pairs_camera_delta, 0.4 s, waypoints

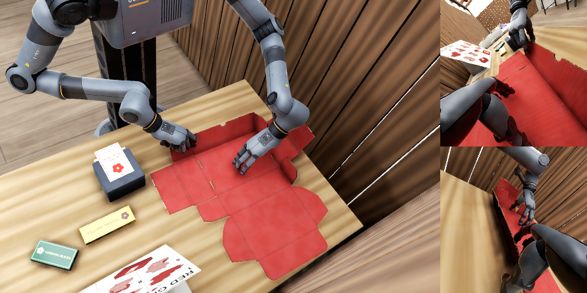R -134 1 1183, 4 56 83, 98 14 -14, 41, tips 17 7 117, 27 86 119, 6 44 75, -13 40 67. L 101 33 1210, -16 52 84, 79 -44 42, 96, tips 17 13 122, 29 -103 125, 6 -107 125, -18 -107 121. Base. Camera 1055, 14 -52 -84

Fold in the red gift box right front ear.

R: position x=+7 y=-2 z=+3 rotation rx=+0.1 ry=+0.0 rz=+0.0 grip=-1 thumb thumb_x=+0 thumb_y=+0 thumb_z=+0 index index_x=+0 index_y=+0 index_z=+0 middle middle_x=+0 middle_y=+0 middle_z=-1 ring ring_x=+0 ring_y=+0 ring_z=-1 | L: position x=+0 y=+0 z=+0 thumb thumb_x=+0 thumb_y=+0 thumb_z=+1 index index_x=+0 index_y=-4 index_z=-2 middle middle_x=+0 middle_y=+0 middle_z=+0 ring ring_x=+0 ring_y=+0 ring_z=+0 | base forward=+0 left=+0 turn_left=+0.0
